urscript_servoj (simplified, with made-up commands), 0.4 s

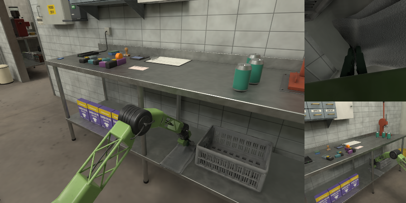R joints 7 54 74 0 23 90, 1141 -134 313, 48 -6 -88, -87 10 -48, 8. Torso joints 21. Camera 81 -566 1210, 74 52 -42, 56 -83 -3
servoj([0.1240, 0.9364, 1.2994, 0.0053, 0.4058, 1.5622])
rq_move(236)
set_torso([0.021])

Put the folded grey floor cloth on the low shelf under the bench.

servoj([0.1184, 1.0420, 1.0587, 0.0074, 0.5651, 1.5672])
rq_move(245)
